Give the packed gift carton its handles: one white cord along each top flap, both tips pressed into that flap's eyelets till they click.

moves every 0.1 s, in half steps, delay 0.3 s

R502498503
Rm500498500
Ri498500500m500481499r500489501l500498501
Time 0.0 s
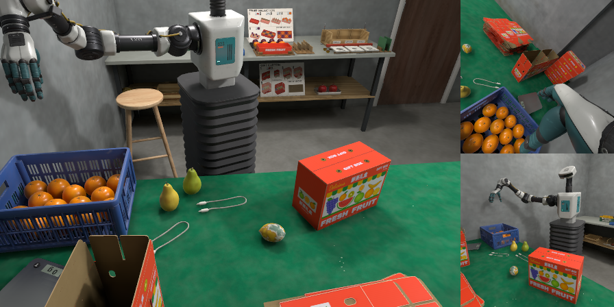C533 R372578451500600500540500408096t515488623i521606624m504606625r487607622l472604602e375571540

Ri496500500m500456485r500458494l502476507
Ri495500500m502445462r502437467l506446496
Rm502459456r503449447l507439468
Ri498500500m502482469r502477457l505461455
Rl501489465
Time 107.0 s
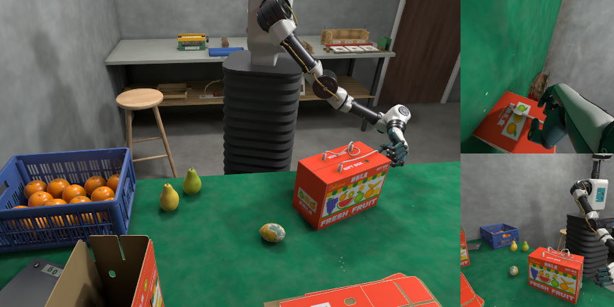C533 R637664485420545460545500411013t517527606i518567607m506544575r490540566l478539560e594614551

hold
hold
hold
R487510492
R476524482497500499500
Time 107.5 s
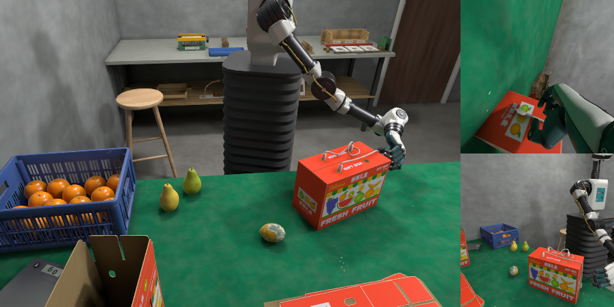C533 R636665484421545460545500411013t517527606i518567607m506544575r490540566l478539560e593614551

R465534473
R462536468496500498500
R461530471496500498500
R467520479
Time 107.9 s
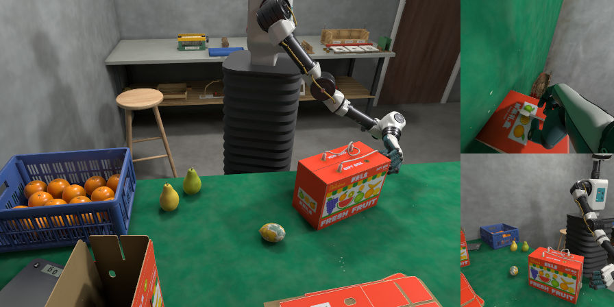C533 R633669481421545459545499411013t517527606i518567607m506544575r490540566l478539560e592615550

R476508490
R484500494
R492496498
hold
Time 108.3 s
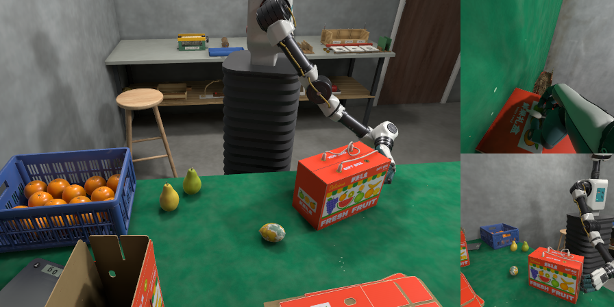C533 R626676475421545458545497411013t517527606i518567607m506544575r490540566l478539560e588617547

Ri499500500
hold
Rt499505500i500496500
R496498501t499507500i500497500
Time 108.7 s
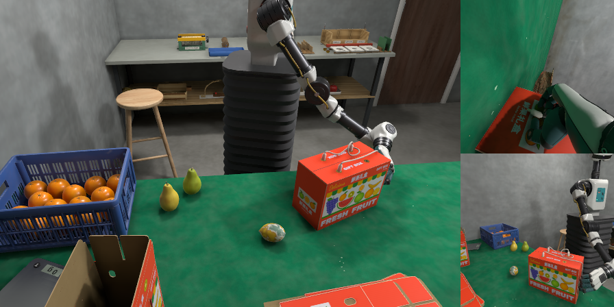C533 R625676475421545458545497411013t518527606i518567607m506544575r490540566l478539560e586618547

R498498501t500509497i501492497m500500497r500500498l501501498
Rt501514493i502486493r500500497
Rt502515492i503485492m500500497l501500497
Rt501511495i502489495m500500497r500500497l500500497
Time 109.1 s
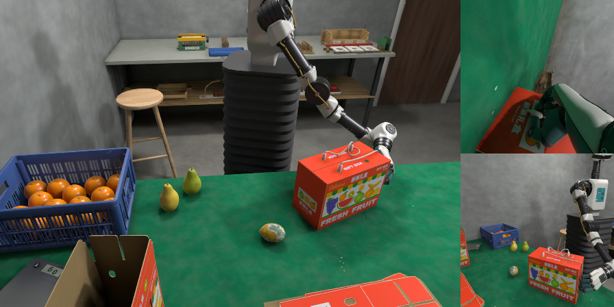C533 R625676475421545458545497411005t518533605i518563607m506543574r490540566l479539559e587618547

Rt501507498i501493498m500500497r500500497
Rt501503499i501495499m500500497l500500498
Rt501504498m500500497r500500497l501501498
Rt500505498i501493498m500500497l501501498
